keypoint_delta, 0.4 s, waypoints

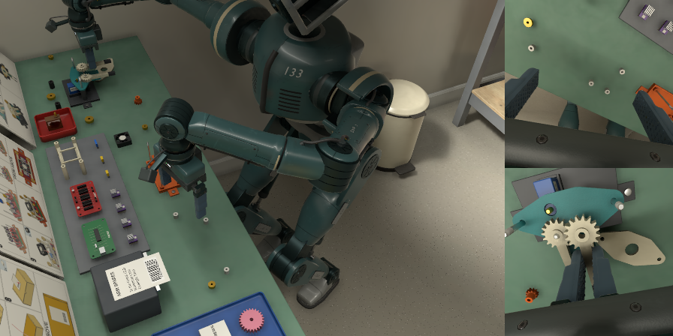R -460 939 1330, 0 100 0, -42 0 91, 10. L -130 848 737, 0 100 0, -66 0 75, 110. Base. Camera 1839, 1 72 69, 100 -2 0

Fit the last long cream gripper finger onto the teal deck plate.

R499507503500500503504501495
